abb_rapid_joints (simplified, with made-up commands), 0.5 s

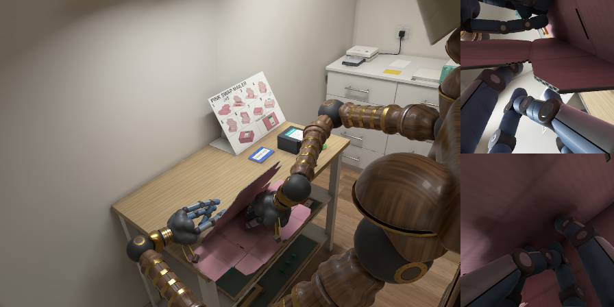R joints 21 77 -106 128 37 -97 109, 565 44 820, 58 0 -82, 82 -2 58, 0, tips 0 28 159, 32 13 188, -1 36 190, -33 15 189. L joints 47 39 -55 76 115 -96 -64, 672 141 876, -18 -98 -12, -26 16 -95, 0, tips 0 -27 161, 33 -6 189, -1 -35 190, -32 -4 189. Torso joints 229. Base. Camera -8 702 1683, 60 -59 -54, -74 -67 -10
T_ROB_R: MoveAbsJ [21.0,77.1,-105.8,127.8,36.7,-97.2,109.5], v10, fine, tool0;
T_ROB_R: g_MoveTo 0.0;
T_ROB_R: Set_thumb [0.0,27.6,159.1];
T_ROB_R: Set_index [32.2,13.4,188.5];
T_ROB_R: Set_middle [-1.0,35.7,189.9];
T_ROB_R: Set_ring [-32.5,15.3,188.6];
T_ROB_L: MoveAbsJ [47.2,39.1,-54.5,76.4,115.5,-95.6,-64.3], v10, fine, tool0;
T_ROB_L: g_MoveTo 0.0;
T_ROB_L: Set_thumb [0.0,-27.2,160.6];
T_ROB_L: Set_index [33.1,-6.2,189.3];
T_ROB_L: Set_middle [-0.9,-35.3,190.0];
T_ROB_L: Set_ring [-31.9,-3.6,189.5];
Set_torso [229.4];
Set_base [0.0,0.0,0.0];

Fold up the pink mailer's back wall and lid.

T_ROB_R: MoveAbsJ [15.6,76.4,-116.7,129.1,18.2,-105.8,118.9], v100, fine, tool0;
T_ROB_R: Set_thumb [0.0,28.4,157.9];
T_ROB_R: Set_index [34.5,4.1,190.5];
T_ROB_R: Set_middle [-1.0,34.6,189.6];
T_ROB_R: Set_ring [-36.6,-2.0,191.0];
T_ROB_L: MoveAbsJ [48.5,40.9,-59.3,81.9,105.6,-93.9,-60.1], v80, fine, tool0;
T_ROB_L: Set_thumb [0.0,-27.8,160.0];
T_ROB_L: Set_index [31.4,-2.0,189.1];
T_ROB_L: Set_middle [-0.9,-34.3,190.0];
T_ROB_L: Set_ring [-32.0,-3.5,189.3];
Set_base [0.1,0.1,0.0];
